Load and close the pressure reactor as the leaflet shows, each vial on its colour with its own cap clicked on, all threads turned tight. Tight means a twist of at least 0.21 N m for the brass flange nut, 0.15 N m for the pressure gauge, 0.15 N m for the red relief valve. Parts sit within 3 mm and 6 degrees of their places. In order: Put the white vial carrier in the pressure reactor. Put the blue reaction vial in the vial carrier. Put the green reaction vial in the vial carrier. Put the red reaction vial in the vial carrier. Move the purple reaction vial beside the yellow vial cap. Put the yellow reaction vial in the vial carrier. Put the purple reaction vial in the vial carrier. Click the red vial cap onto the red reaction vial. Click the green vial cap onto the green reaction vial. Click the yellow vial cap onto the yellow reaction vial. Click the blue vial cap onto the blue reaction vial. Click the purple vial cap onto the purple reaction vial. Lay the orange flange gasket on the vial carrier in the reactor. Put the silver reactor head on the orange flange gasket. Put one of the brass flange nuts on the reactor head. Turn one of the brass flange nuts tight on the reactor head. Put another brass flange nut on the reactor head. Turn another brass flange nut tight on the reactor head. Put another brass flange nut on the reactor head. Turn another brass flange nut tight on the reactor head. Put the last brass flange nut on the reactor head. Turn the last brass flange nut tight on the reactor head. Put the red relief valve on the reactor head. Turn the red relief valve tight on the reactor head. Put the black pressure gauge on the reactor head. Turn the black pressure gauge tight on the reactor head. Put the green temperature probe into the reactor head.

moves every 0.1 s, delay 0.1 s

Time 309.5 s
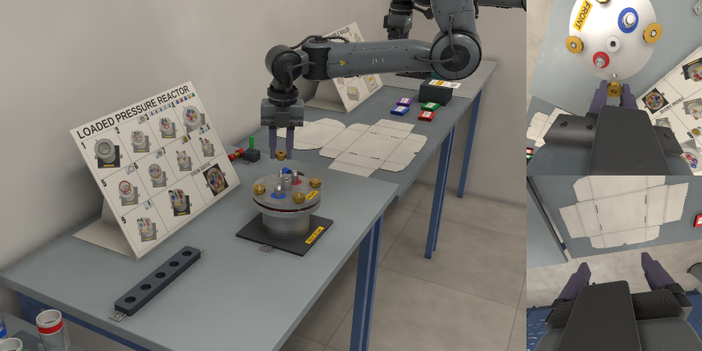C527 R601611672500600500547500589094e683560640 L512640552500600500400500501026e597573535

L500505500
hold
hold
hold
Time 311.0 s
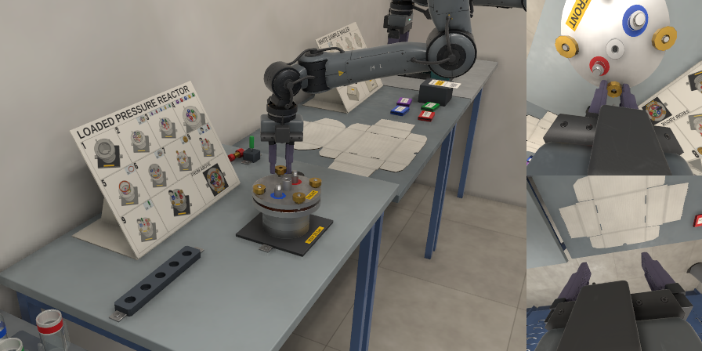C527 R601611672500600500546500589094e683560640 L512649552500600499400500498026e597574541

hold
L499503500
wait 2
L499503501500514501500
L499503500500530501500
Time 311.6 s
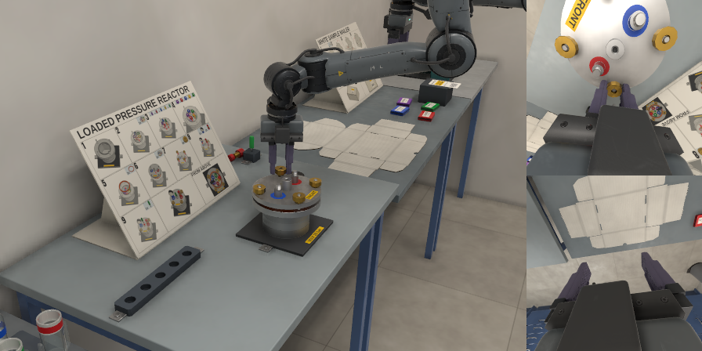C527 R601612672500600500546500589094e683560640 L512649552500600499400500498026e597574541

L499503500500543500500
L499503500500551500500
L499503500500555500500
L499503500500556500500
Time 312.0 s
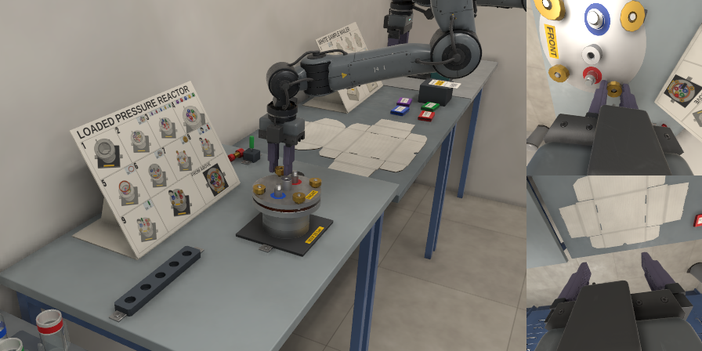C527 R601612672500600500546500589094e683560640 L512649552500600500417500555026e598573537

L499503500500555500500
L499503501500555500500
L498503501499556500500
L498503501499556500500e489501483
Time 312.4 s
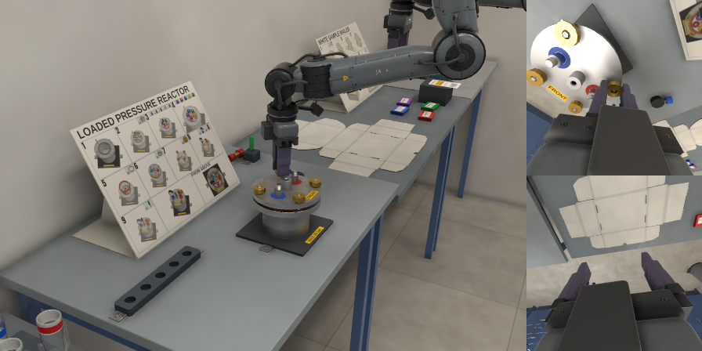C527 R601612672500600500546500589094e683560640 L512649551500600500485500599026e598573533

L498503501500555500500
L498503501500556500500
L498503501500556500500
L498503501500556500500e480500478
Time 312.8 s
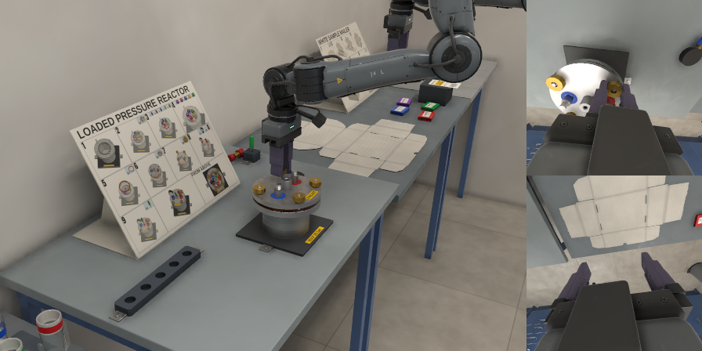C527 R601612672500600500546500589094e683560640 L512649551500600499565500576026e594574528

L498503502500556500500
L498503502500555500500
L498503502500555500500
L499503502500556501500
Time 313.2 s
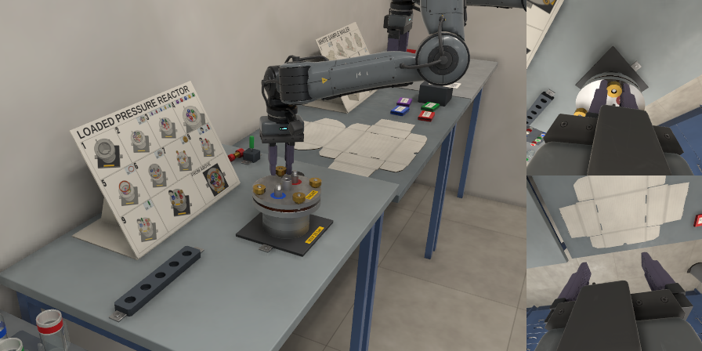C527 R601612672500600500546500589094e683560640 L512649551500600500600500502026e585573520

L499503502500556501500
L499503502500556500500e467486466
L499503502500556500500
L500503502500555500500
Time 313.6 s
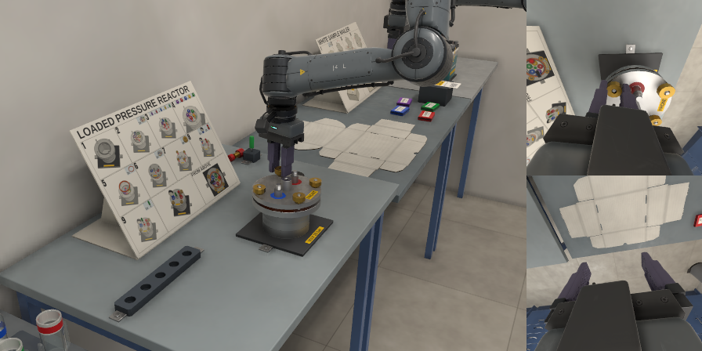C527 R601612672500600500546500589094e683560640 L512649551500600500568500426026e572569505

L500503502500555500500e471484479
L500503502500556500500
L500503502500556500500
L500503501500555500500e476485489
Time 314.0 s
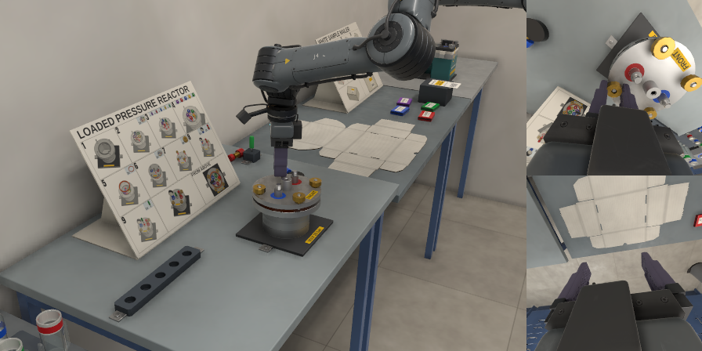C527 R601612672500600500547500589094e683560640 L511649551500600500490500401026e558561495

L500503501500555500500
L500503501499555500500
L500503501499555500500e480488496
L500503501500556500500
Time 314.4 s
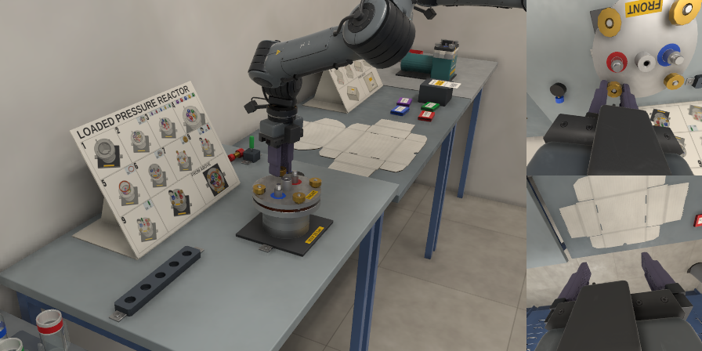C527 R601612672500600500546500589094e683560640 L512649552500600500419499441026e548554490

L500503500500556500500
L500503500500553500510
L500503500500539500500e491494500
L500503500500523500500
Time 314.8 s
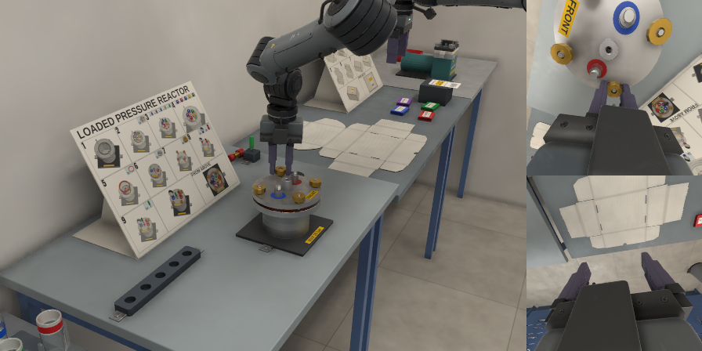C527 R601611672500600500546500589094e683560640 L512649552500600500402500520026e539549489

L500503500500511500500
hold
hold
hold
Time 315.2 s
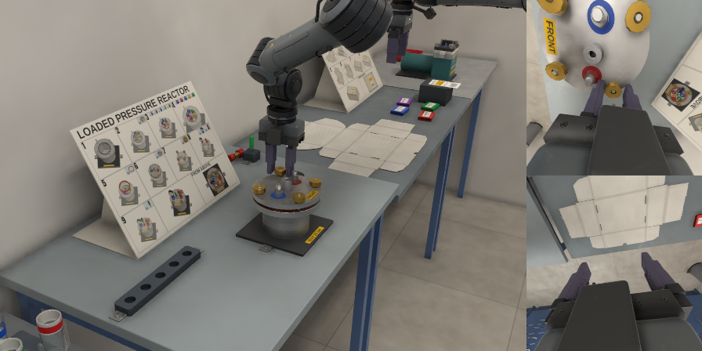C527 R601611672500600500547500589094e683560640 L512650552500600500409500541036e538548489

hold
hold
L500500500500486500500
L500500500500470500500
L500500500500457500500
